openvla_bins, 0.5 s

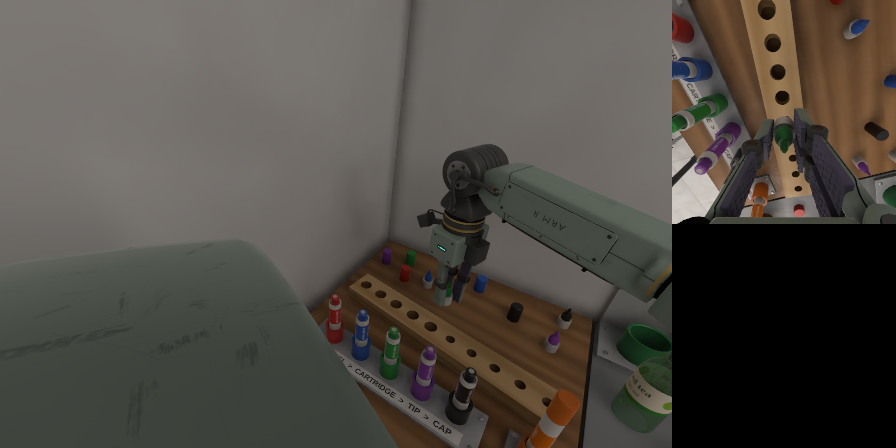R 207 129 605, 1 85 53, 82 -30 48, 22. Base. Camera 1364, 0 -85 -52

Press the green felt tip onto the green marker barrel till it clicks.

60 124 72 128 128 128 27 128 128 128
